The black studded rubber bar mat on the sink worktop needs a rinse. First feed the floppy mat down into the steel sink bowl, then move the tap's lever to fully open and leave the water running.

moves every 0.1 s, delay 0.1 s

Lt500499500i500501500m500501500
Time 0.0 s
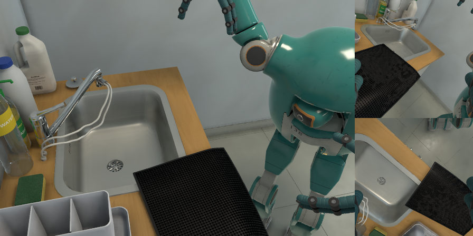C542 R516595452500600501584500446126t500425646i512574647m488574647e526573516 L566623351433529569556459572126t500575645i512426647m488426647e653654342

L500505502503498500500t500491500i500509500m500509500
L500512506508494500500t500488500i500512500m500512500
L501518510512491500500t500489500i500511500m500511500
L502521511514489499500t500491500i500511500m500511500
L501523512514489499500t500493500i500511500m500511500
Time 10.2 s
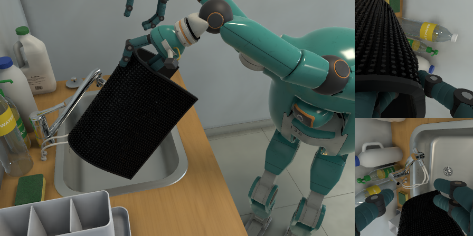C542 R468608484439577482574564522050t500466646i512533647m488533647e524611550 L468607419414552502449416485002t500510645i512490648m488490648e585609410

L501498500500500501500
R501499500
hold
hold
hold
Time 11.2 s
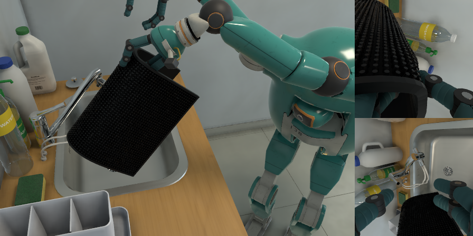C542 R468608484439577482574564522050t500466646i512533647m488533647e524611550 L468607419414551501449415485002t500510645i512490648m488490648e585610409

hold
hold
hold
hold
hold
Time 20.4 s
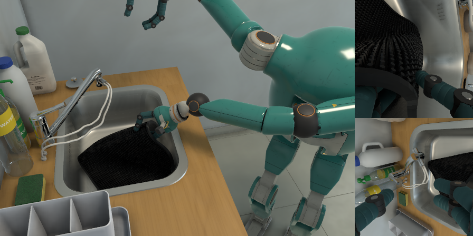C542 R468608485439577482574564522050t500466646i512533647m488533647e524610550 L466690450419557513449420533001t500509644i512489648m488492648e582648414

Lt500503498i500498497m500496497
Lt500521502i500482499m500479499
Lt500525502i500479499m500476499
Lt500525502i500479499m500478500
Lt500511500i500485498m500490499
Lt500502500i500490499m500497500
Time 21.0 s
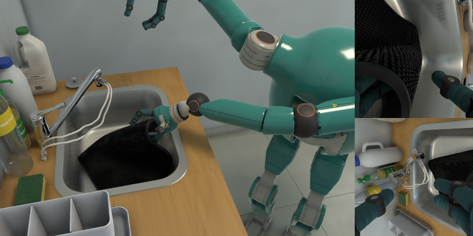C542 R468608485439577482574564522050t500466646i512533647m488533647e524610550 L466690450419557513449420533049t500534646i512468647m488468647e582648414

Li500494499
Li500498500
Li500501500m500501500
Li500503500
L501500500i500504500
L507495500500499498500i500504501
L514489499501499496500i500504501
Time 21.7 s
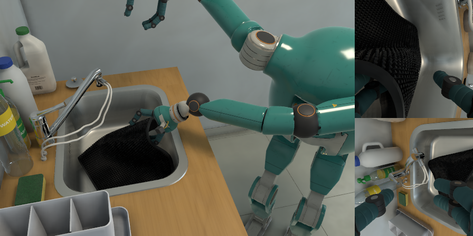C542 R468608485439577482574564522050t500466646i512533647m488533647e524610550 L466690450419558513449421533051t500533646i512463646m488468647e582648412

L522482498501499494500i500504500
L530476498501498493500i500504500
L533474499501498492500i500504500
L535474499501498491500i500505500
L536472497502498491500i500502500
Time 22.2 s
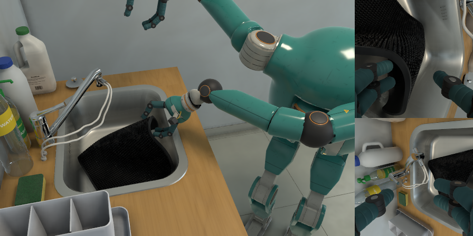C542 R468608484439577481574564522050t500466646i512533647m488533647e524610550 L479680449425565512440426530049t500533646i512467647m488468647e584642399

R499500500 L536471495503497492500
R495503495500500502500 L536470492503497493500i500499500
R489508489499500503500e491505496 L538468490502496494500e511478475
R481513481498500505500e484509493 L537470485502496494500e512479474
R474516474498500507500e484506492 L536472480503496494500e514482473
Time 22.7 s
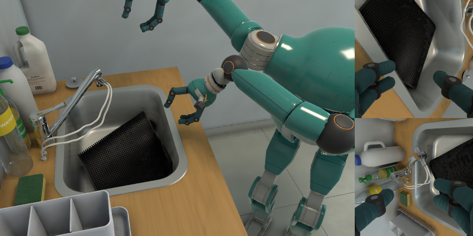C542 R465610481436575481571567521050t500466646i512533647m488533647e521613548 L501663444434575510428434522048t500533646i512469647m488468647e590630382

R470518469498500508500e487500491 L535474475503496495500
R469519468497500509500e488498490 L534475472502496496500
R468521469497500509500e488498490 L533476470501495496500
R468524469497500509500e487497488 L533476469501495496500
R469527471498500508500 L531477471502496496500
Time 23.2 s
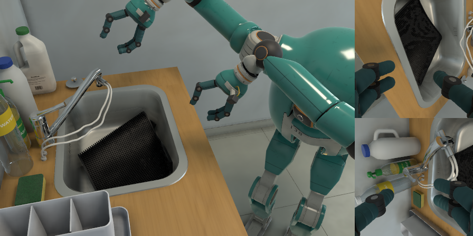C542 R448620465426563478560578518050t500466646i512533647m488533647e513612543 L520649428439579507422439514048t500533646i512468647m488468647e602623367

R470529472498500507500 L528479473502496496500
R471532475498501506500 L521485480501497497500
R472536477498500505500 L515490486501498498500
R475535480498500504500 L507495493
R478533483499500504500 L502498498
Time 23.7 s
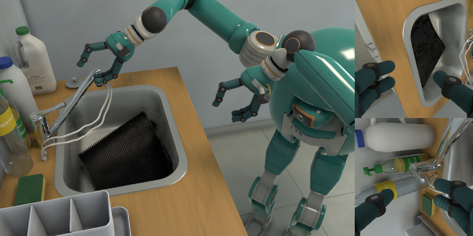C542 R432638450419554476551584515050t500466646i512533647m488533647e505610534 L532640417442582505419442507048t500533646i512468647m488468647e610620360

R483525487499500503500
R489517491499500502500
R494509496
hold
hold
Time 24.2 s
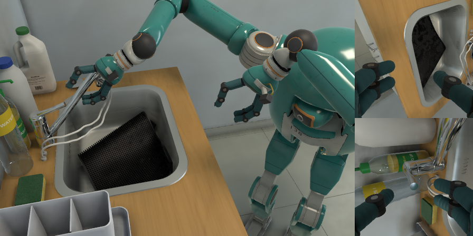C542 R425648445417550475548586514050t500466646i512533647m488533647e501611529 L532640417443582506419442508048t500533646i512468647m488468647e610620360

hold
R493503496
R485506492
R479509489
R477509489
R477506490
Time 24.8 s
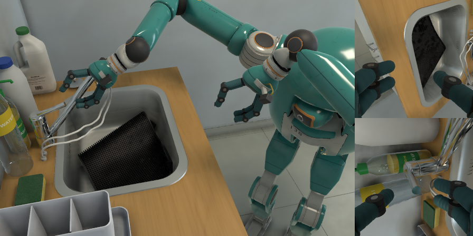C542 R420650442417550475548586514050t500466646i512533647m488533647e498611525 L532640417443582506419442508048t500533646i512468647m488468647e609620360

R479502492
R482497494
R486492495
R490488497
R493486499
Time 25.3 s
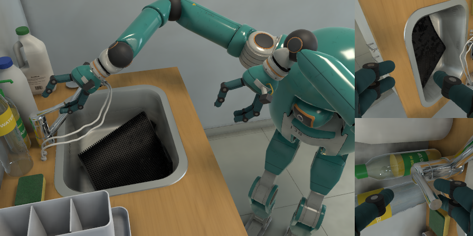C542 R408650438417551475549586514051t500466646i512533647m488534647e493613518 L532640417443582506419442508048t500533646i512468647m488468647e609620360

R493485500
R493487499
R494489499m500497499
R495491499m500496499
R497495500
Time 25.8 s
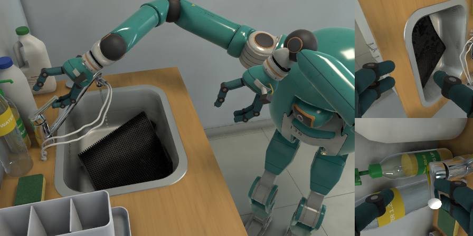C542 R405643437417550475548586514051t500466646i512533647m488535647e492613516 L532640417443582506419442508048t500533646i512468647m488468647e609620360

Rm500495499
Rm500494499
Rm500493499
Rm500492499
Rt500497500i500503500m500495499
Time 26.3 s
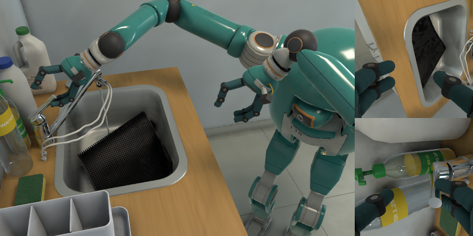C542 R404642437417550475548586514052t500466646i512534647m488537647e492613516 L532640417443582506419442508048t500533646i512468647m488468647e609620360

R507500503t500488500i500512500m500504500
R516501506t500480500i500523499m500515500
R527502509i500519499m500519500
R535501510i500510500m500514500
R541495511i500502500m500506500
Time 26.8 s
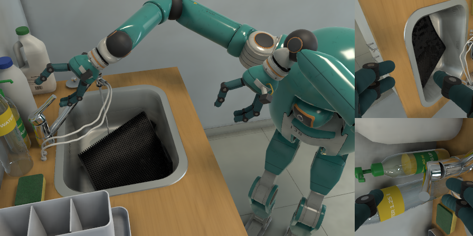C542 R413643440417550475548587514087t500448646i512553646m488550647e497611523 L532640417443582506419442508048t500533646i512468647m488468647e610620360

R544487513t500499500m500501500e516498523
R545482514i500499500e517500524
R546480514e517500522
R543480512e515500518
R540481511e513501515
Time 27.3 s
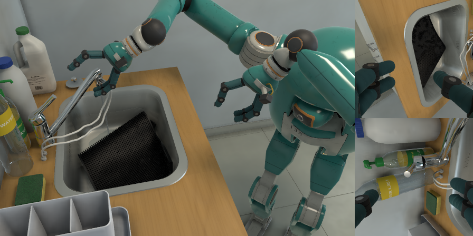C542 R437634447417550475548587514090t500446646i512553647m488553647e506610535 L532640417443582506419442508048t500533646i512468647m488468647e610620360

R532485509
R521490507
R511495503
hold
R500500500
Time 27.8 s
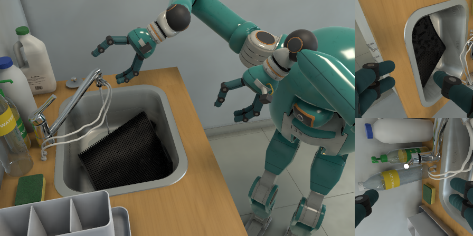C542 R450628451417550475548587514090t500446646i512553647m488553647e509611539 L532640417443582506419442508048t500533646i512468647m488468647e610620360

hold
hold
hold
hold
R499500499
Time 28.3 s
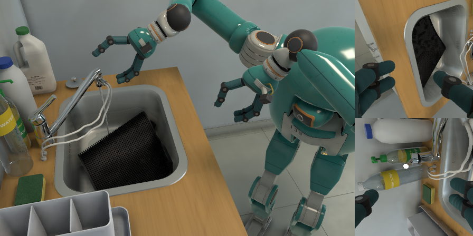C542 R450628451417550475548587514090t500446646i512553647m488553647e509611539 L532640417443582506419442508048t500533646i512468647m488468647e610620360

hold
hold
hold
hold
hold
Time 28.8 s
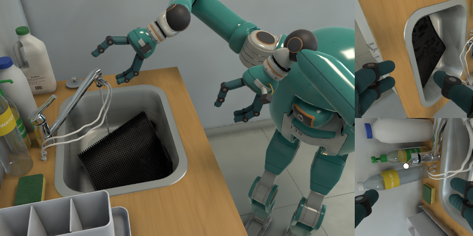C542 R450628451417550475548587514090t500446646i512553647m488553647e509611539 L532640417443582506419442508048t500533646i512468647m488468647e610620360

hold
hold
hold
hold
hold
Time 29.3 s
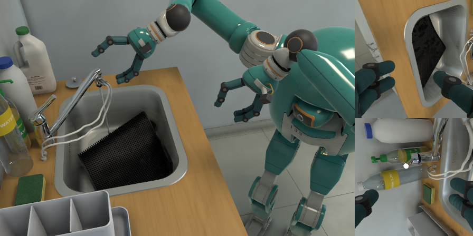C542 R450628451417550475548587514090t500446646i512553647m488553647e509611539 L532640417443582506419442508048t500533646i512468647m488468647e610620360

hold
hold
hold
hold
hold
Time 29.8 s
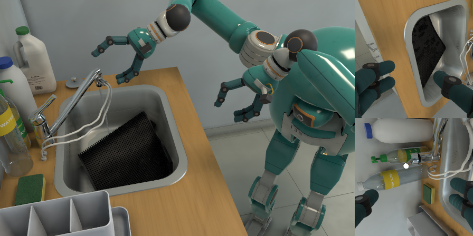C542 R450628451417550475548587514090t500446646i512553647m488553647e509611539 L532640417443582506419442508048t500533646i512468647m488468647e610620360

hold
hold
hold
hold
hold
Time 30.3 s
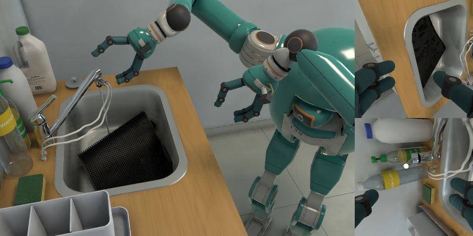C542 R450628451417550475548587514090t500446646i512553647m488553647e509611539 L532640417443582506419442508048t500533646i512468647m488468647e610620360

hold
hold
hold
hold
hold
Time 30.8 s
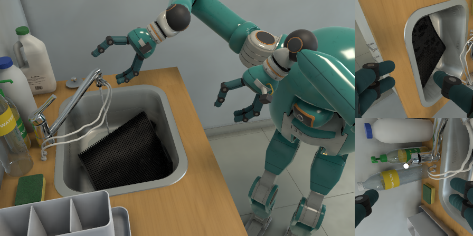C542 R450628451417550475548587514090t500446646i512553647m488553647e509611539 L532640417443582506419442508048t500533646i512468647m488468647e610620360

hold
hold
hold
hold
hold
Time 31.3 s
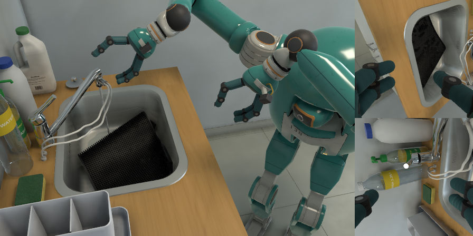C542 R450628451417550475548587514090t500446646i512553647m488553647e509611539 L532640417443582506419442508048t500533646i512468647m488468647e610620360

hold
hold
hold
hold
hold
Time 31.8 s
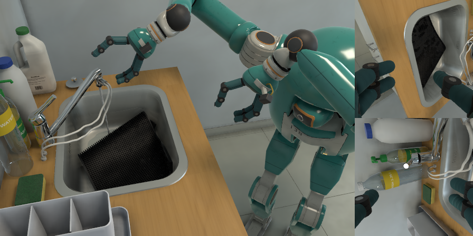C542 R450628451417550475548587514090t500446646i512553647m488553647e509611539 L532640417443582506419442508048t500533646i512468647m488468647e610620360

hold
hold
hold
hold
hold
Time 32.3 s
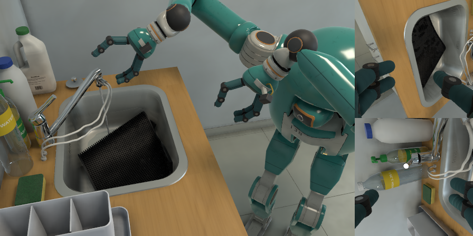C542 R450628451417550475548587514090t500446646i512553647m488553647e509611539 L532640417443582506419442508048t500533646i512468647m488468647e610620360

hold
hold
hold
hold
hold
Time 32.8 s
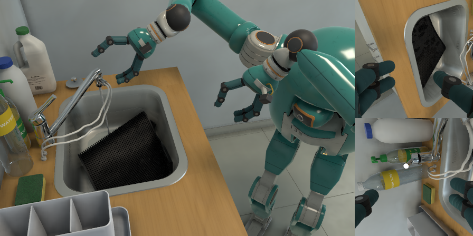C542 R450628451417550475548587514090t500446646i512553647m488553647e509611539 L532640417443582506419442508048t500533646i512468647m488468647e610620360

hold
hold
hold
hold
hold
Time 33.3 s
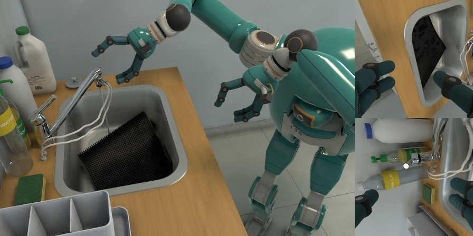C542 R450628451417550475548587514090t500446646i512553647m488553647e509611539 L532640417443582506419442508048t500533646i512468647m488468647e610620360

hold
hold
hold
hold
hold
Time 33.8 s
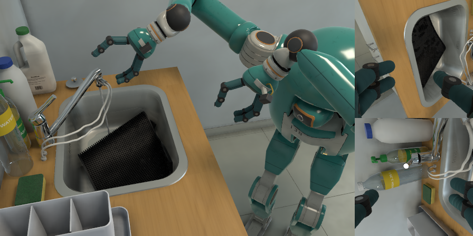C542 R450628451417550475548587514090t500446646i512553647m488553647e509611539 L532640417443582506419442508048t500533646i512468647m488468647e610620360

hold
hold
hold
hold
hold
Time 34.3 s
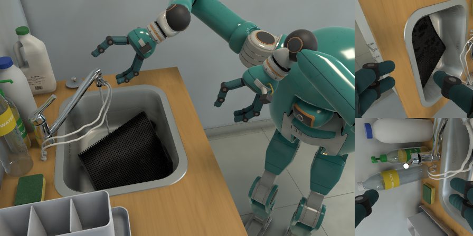C542 R450628451417550475548587514090t500446646i512553647m488553647e509611539 L532640417443582506419442508048t500533646i512468647m488468647e610620360

done
